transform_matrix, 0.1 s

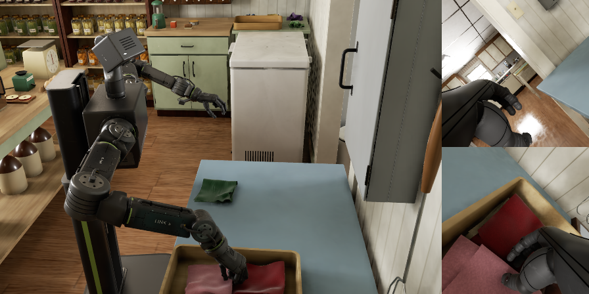R 402 -511 793, -13 2 -99, 98 -17 -13, 17, tips 13 25 104, 20 54 105, 5 54 105, -8 34 55, -18 33 49. L 406 318 927, 47 -16 -87, -82 28 -50, 34, tips 12 -16 104, 20 -62 106, 5 -63 105, -8 -34 55, -18 -33 50. Base. Camera 357 -1388 1675, 3 88 -47, 100 -5 -3
right matrix: 0.173 0.976 -0.133 0.402 0.985 -0.172 0.020 -0.511 -0.003 -0.134 -0.991 0.793; gripper: 0.017; thumb: 0.013 0.025 0.104; index: 0.020 0.054 0.105; middle: 0.005 0.054 0.105; ring: -0.008 0.034 0.055; little: -0.018 0.033 0.049
left matrix: -0.324 -0.820 0.472 0.406 -0.946 0.279 -0.164 0.318 0.003 -0.499 -0.866 0.927; gripper: 0.034; thumb: 0.012 -0.016 0.104; index: 0.020 -0.062 0.106; middle: 0.005 -0.063 0.105; ring: -0.008 -0.034 0.055; little: -0.018 -0.033 0.050
base: 0.000 0.000 0.000

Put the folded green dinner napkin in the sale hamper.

right matrix: 0.174 0.984 -0.039 0.404 0.985 -0.174 0.005 -0.511 -0.001 -0.039 -0.999 0.792; gripper: 0.020; thumb: 0.013 0.023 0.104; index: 0.020 0.055 0.105; middle: 0.005 0.055 0.105
left matrix: -0.323 -0.820 0.472 0.406 -0.946 0.278 -0.165 0.318 0.004 -0.500 -0.866 0.927; index: 0.020 -0.063 0.105; little: -0.017 -0.032 0.050
